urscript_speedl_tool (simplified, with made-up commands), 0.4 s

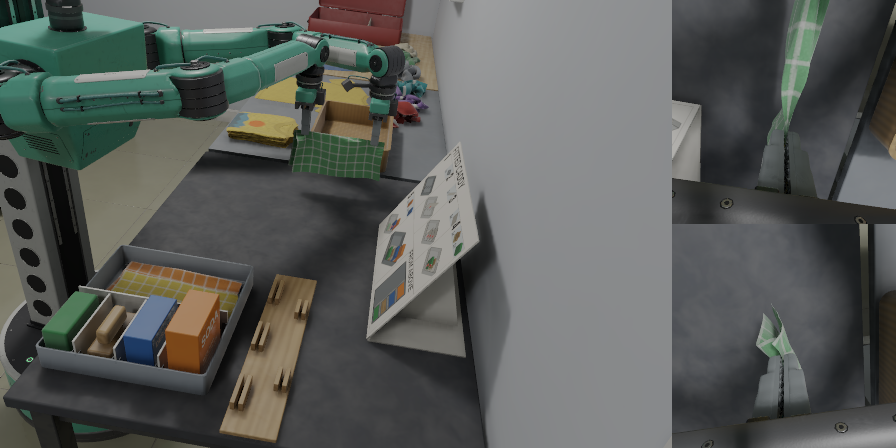R -24 546 1321, 1 100 0, 13 0 99, 2. L 162 546 1295, 1 100 0, 13 0 99, 2. Base. Camera 1523, 6 53 84, 99 -11 0

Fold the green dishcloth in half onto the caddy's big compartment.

right: speedl(in_tool([0.000, 0.000, -0.030, 0.00, 0.00, 0.00]), a=5)
right: rq_move(255)
left: speedl(in_tool([0.000, 0.000, -0.032, 0.00, 0.00, 0.00]), a=5)
left: rq_move(255)
set_base([0.000, 0.000, 0.000])
